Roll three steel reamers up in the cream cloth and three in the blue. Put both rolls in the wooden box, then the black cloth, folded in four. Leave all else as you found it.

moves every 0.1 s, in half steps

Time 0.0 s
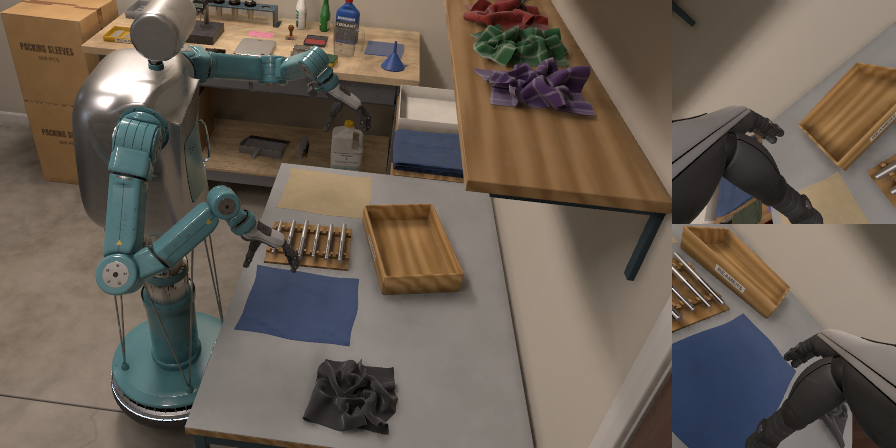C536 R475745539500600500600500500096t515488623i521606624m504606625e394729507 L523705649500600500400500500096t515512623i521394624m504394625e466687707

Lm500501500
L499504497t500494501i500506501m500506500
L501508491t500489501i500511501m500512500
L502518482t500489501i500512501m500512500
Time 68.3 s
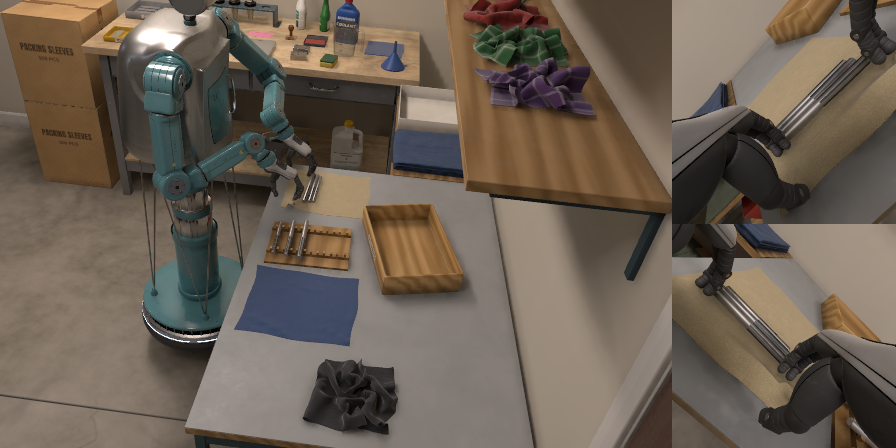C536 R479780671502600500600498492050t515514624i521580626m504579625e395747630 L489783714501600500402501521050t515486624i521421626m504421626e457725792

R523500498
R517500499
R512498500
hold
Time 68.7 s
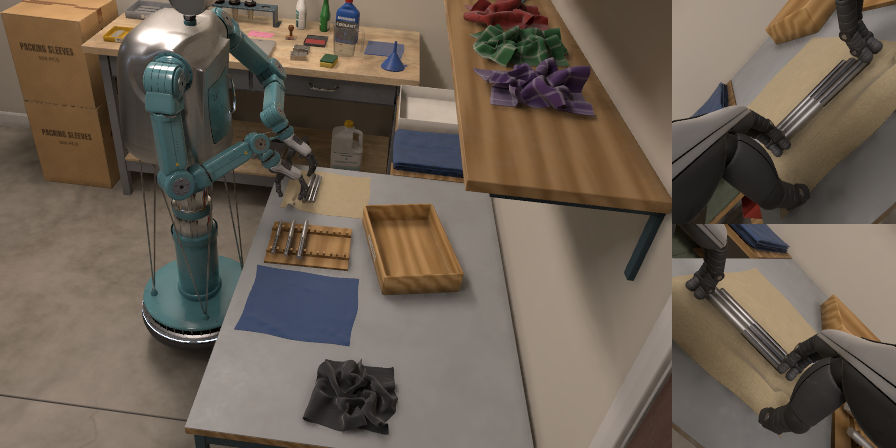C536 R483780671502600500600498492050t515514624i521580626m504579625e398747631 L489783714501600500402501521050t515486624i521421626m504421626e457725792

R501500498
hold
hold
R500502500
R502506501 L503500499
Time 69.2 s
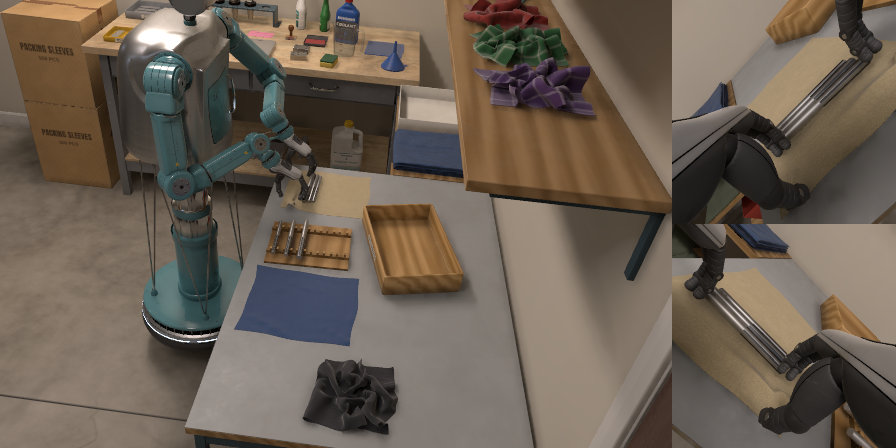C536 R483780671502600500600498492050t515514624i521580626m504579625e398747631 L489783714501600500402501521050t515486624i521421626m504421626e457725792

R504508500
R506508499e509498494 L503500499
R506510499 L503500499
R503510499
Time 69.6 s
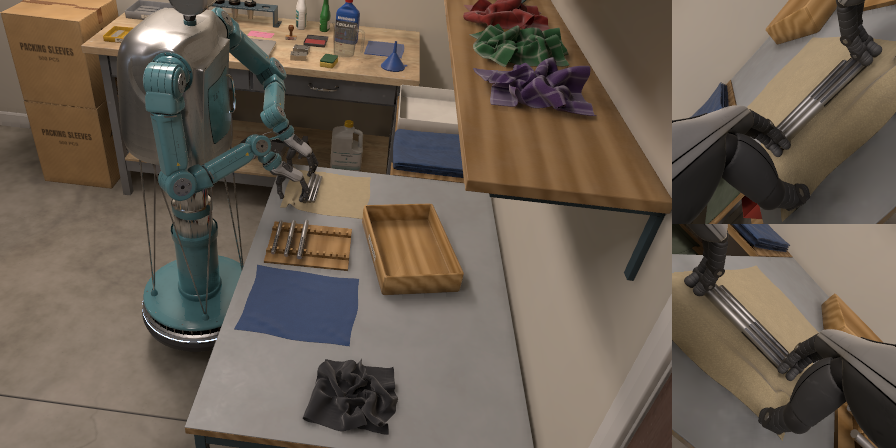C536 R484782671502600500600498492050t515514624i521579626m504579625e399746630 L490783713501600500402501521050t515486624i521421626m504421626e458725792

R502510501 L502502501
R500508500 L502506501m499500499
R500508500
R501506498 L500506500
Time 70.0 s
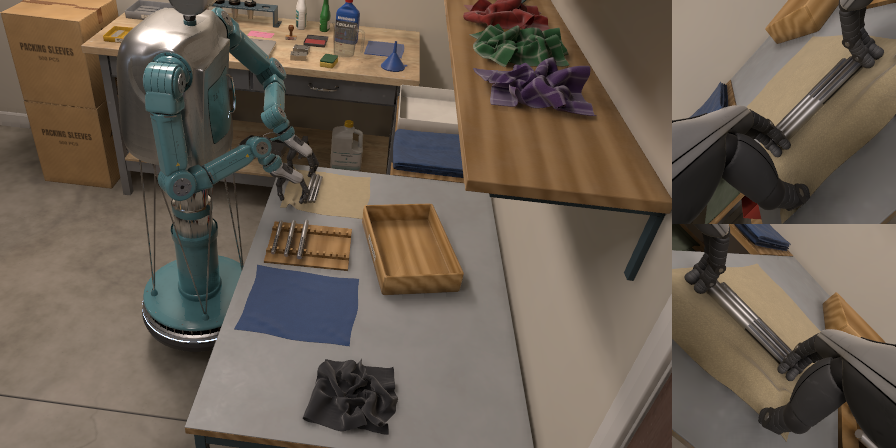C536 R484784671502600500600498492050t515514624i521579626m504579625e399746630 L490784714501600500402501521050t515486624i521421626m504421625e457725792

R500504500 Lm500499500
hold
Lm501499501
Rm500501500 Lt500500501
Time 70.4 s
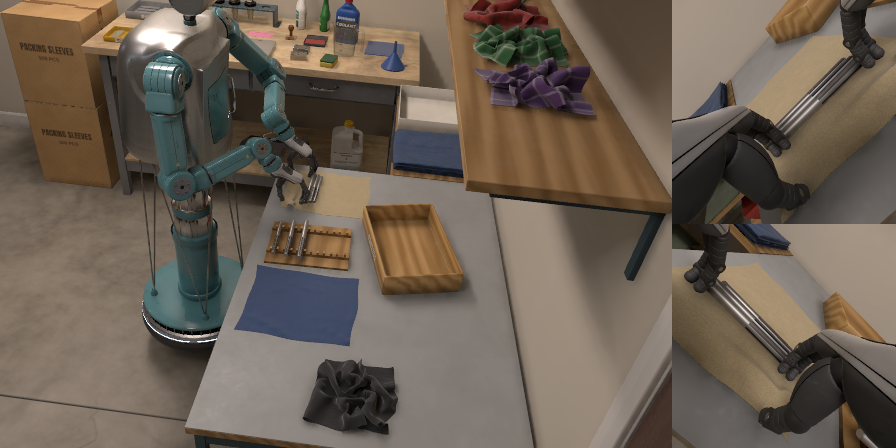C536 R484784671502600500600498492050t515514624i521579626m504579625e399746630 L490784714501600500402501521050t515486624i521421626m503421625e457725792

R502502501t501503501i500497500m500498500 Lt500497501i500503500m501502501
R503502499t500508500i500491500m500492500 L501502498t500492500i500509499m500508500
R504502500t501512500i500488500m500488500 L504502498t500488500i500513500m500512500
R507502500t500512500i500487500m500488500 L506502499t500488500i500513500m500513500
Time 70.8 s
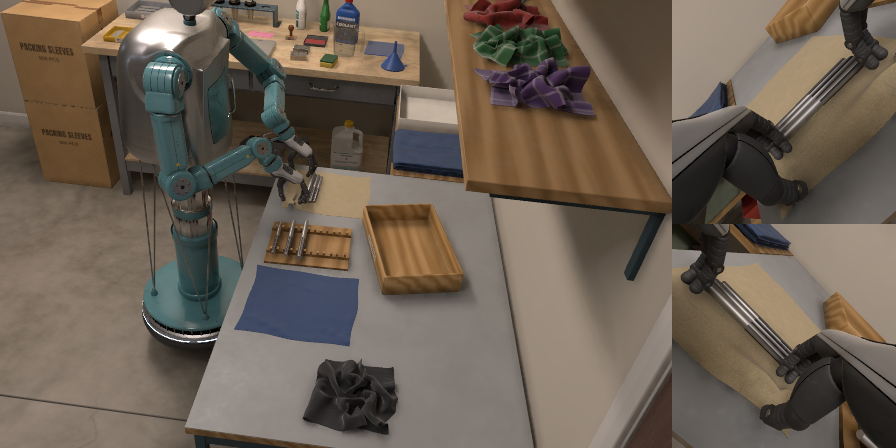C536 R484784671502600500600498492037t515520624i521571626m504572625e400746630 L490784714501600500402501521036t515480625i521429625m504428625e457725792

R507502500t500511500i500494500m500490500 L507502500t500489500i500505500m500511500
R506502499t500509500i500494500m500495500 L507502500t500496500i500505500m500506500
R506502499t500504500m500497500 L507502500t500495500
R507502497t500500499e509498494 L506502499t501494499i500505499m500503499
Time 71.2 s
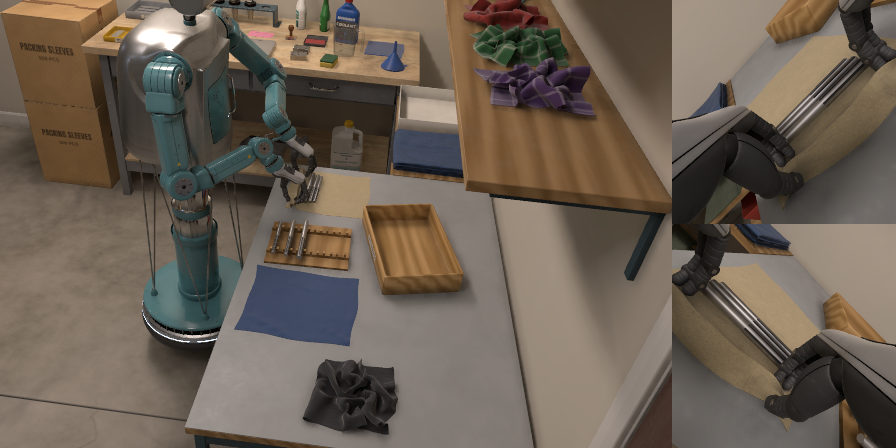C536 R485784671502600500600498492018t515530625i521563626m504563625e401746631 L491784713501600500402501521020t515471625i521436626m504438626e458725791

R507502497t501511496i500491497m500494498e512498489 L507502500t502482494i499512496m501507497
R507502497t502521493i500486495m500492497e510498492 L507502500t503478491i499515494m501509496
R506502499e509498496 L507502500t501488496i500509497m500505498
R504500500t501509497i499495498e510498495 L506500499t500497499i500503499m500501500
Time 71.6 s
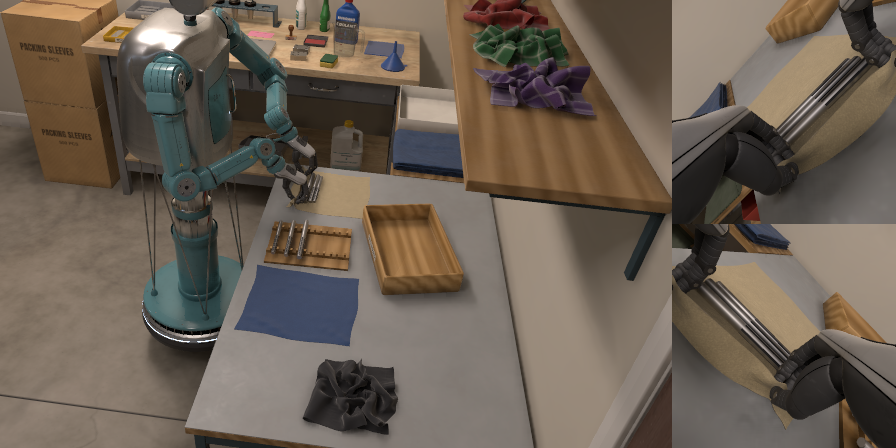C536 R487784670502600500600498492000t516541621i521554623m504555623e403746629 L493784713501600500402501521000t516459621i521445623m504444623e458725791

R504500500t500504499i499496499m500499500e512496491 L506500499t500501501i500501500m500499501
R506500499t500501500i500498500m500501501 L506500499t499502501i500500501
R506500499t500498501i500499500 L506500499t499504501i500499501m500499501
Rt500497501m500501501
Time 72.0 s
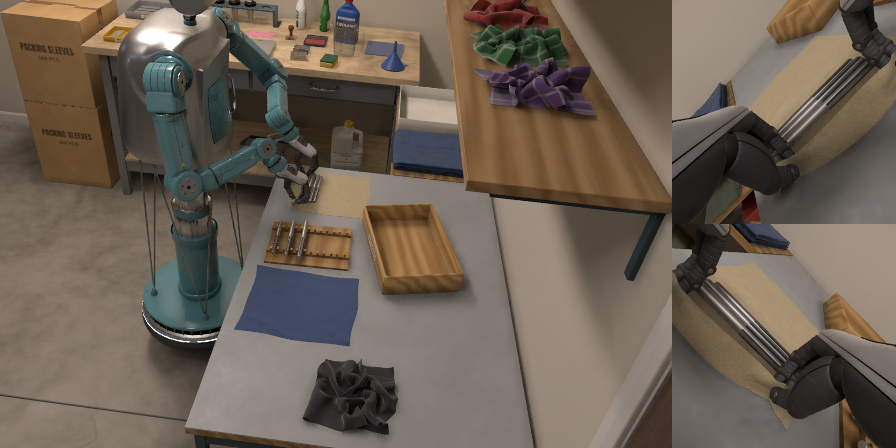C536 R488784670502600500600498492000t516540622i521555624m504555623e404745628 L494784713501600500402501521003t516462623i521444624m504444624e459724791

Rt500497501i500500501m500501501 Lt500502501m500500501
Rt500496501i500501501 Lt500502501
Rm500501501 Li500499501
Rt500497501
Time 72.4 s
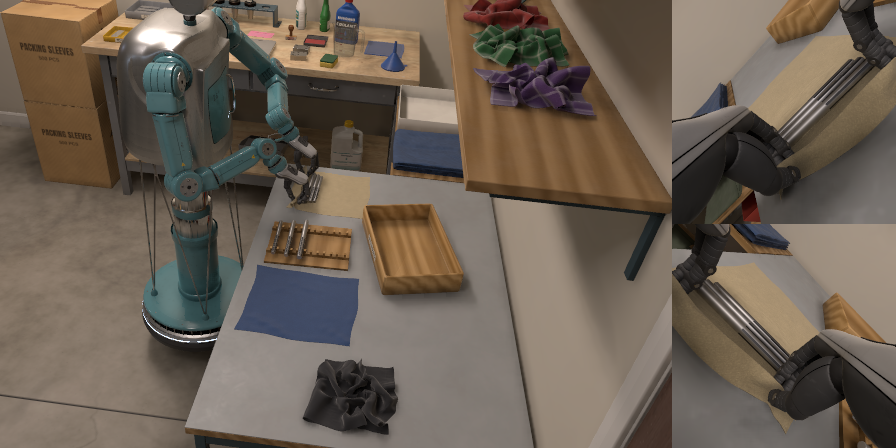C536 R488784670502600500600498492004t515537623i521555625m504556625e404745628 L494784713501600500402501521006t515464623i521443625m504444625e459724791

Ri500501500
Rt500498501
Ri500501500
hold
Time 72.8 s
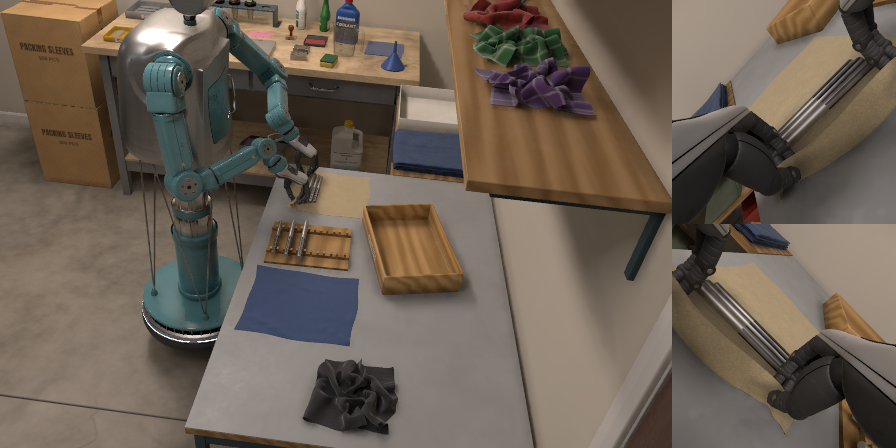C536 R488784670502600500600498492006t515536623i521556625m504557625e404745628 L494784713501600500402501521006t515464624i521443625m504444625e459724791

Lt500501501
hold
hold
Lm500501500
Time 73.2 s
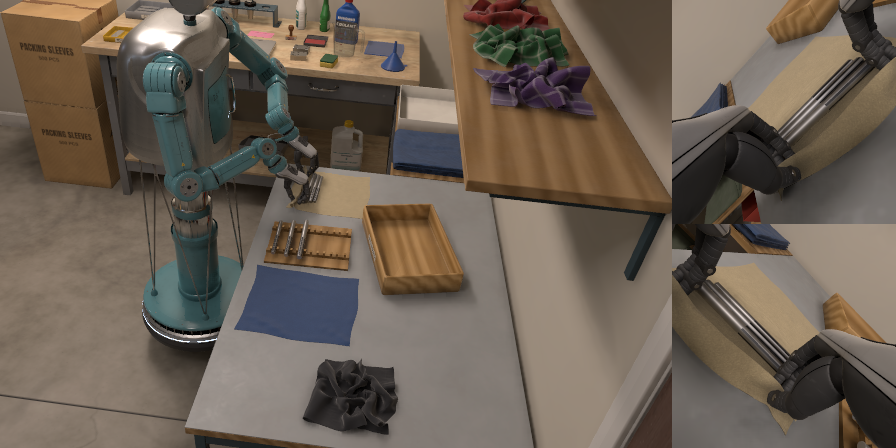C536 R488784670502600500600498492006t515536623i521557625m504557625e404745628 L494784713501600500402501521006t515464624i521443625m504444625e459724791

Lt500501500
Li500501500
Ri500501500
hold
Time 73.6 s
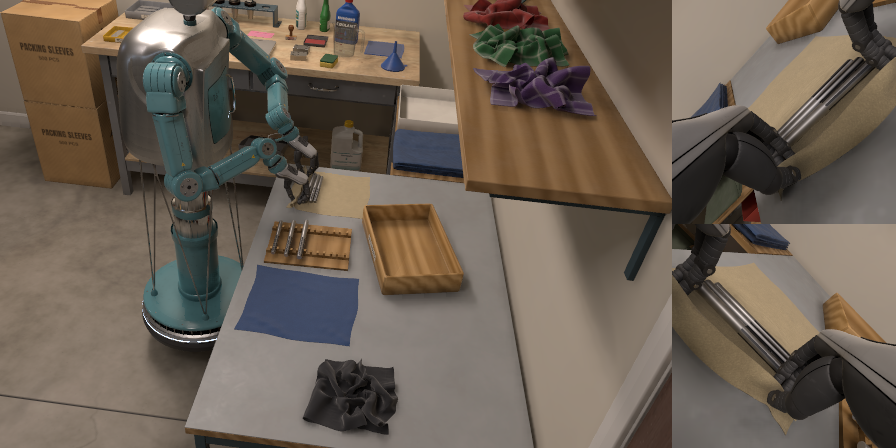C536 R488784670502600500600498492006t515536623i521557625m504557625e404745628 L494784713501600500402501521005t515464624i521444625m504445625e459724791

Rt500502500i500498500m500499500 Lt500497499i500502499m500501500
Rt501507498i500494498m500497499 Lt501491498i500506498m500503499
Rt501512496i500491497m500496498 Lt501486495i500509496m500505498
Rt501512496i500492497m501496498 Lt501487496
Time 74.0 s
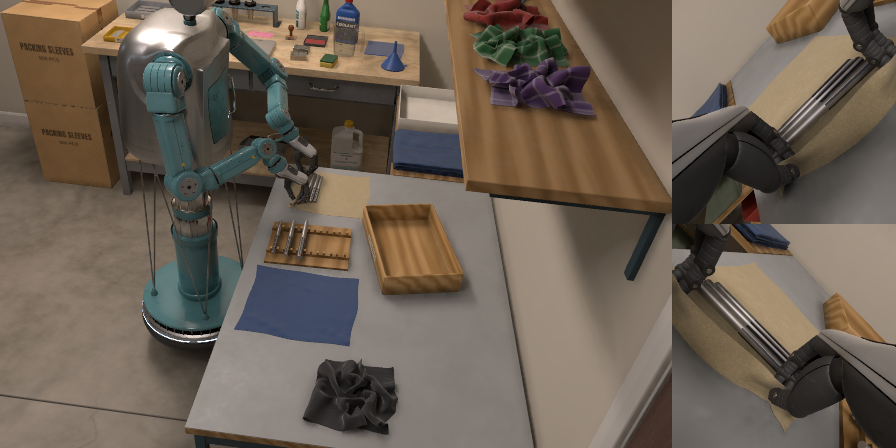C536 R488784670502600500600498492000t516540623i521554624m504554624e404745628 L494784713501600500402501521000t515461623i521446625m504446624e459724791

hold
Li499508497
Rm500498499 Li499509497
hold
Lm500505498
Lt501488495
hold
Lt501487495
R503498499 L502498501
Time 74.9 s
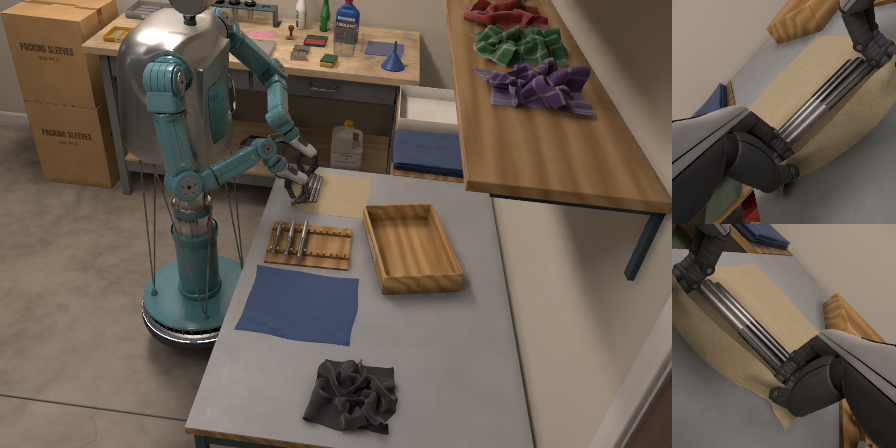C536 R488784670502600500600498492000t516541623i522554624m505553623e404745628 L494784713501600500402501521000t515461623i521446625m504447624e459724791

R503494499 L502494501
R504490500m500498500 L504490500
R504488500 L506488499
R507486500i499492497 L506488499
